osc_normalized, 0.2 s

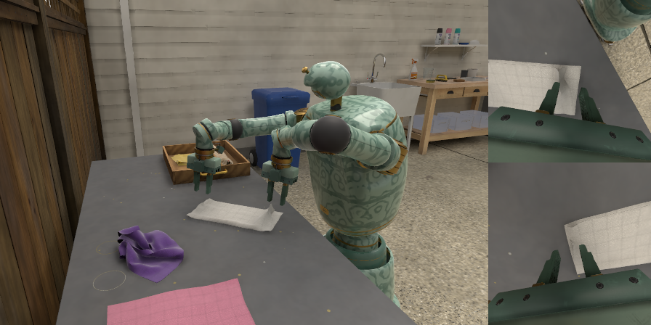R 616 -92 63, 9 1 -100, -74 67 -6, 36. L 404 75 62, 10 0 -99, -63 77 -7, 36. Base. Camera 850 1027 563, -31 -89 -33, -94 33 0

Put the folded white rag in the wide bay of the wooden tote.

[0.005, 0.000, 0.017, 0.000, 0.000, 0.000, 0.34, -0.002, 0.002, 0.016, 0.000, 0.000, 0.000, 0.34, 0.000, 0.000, 0.000]
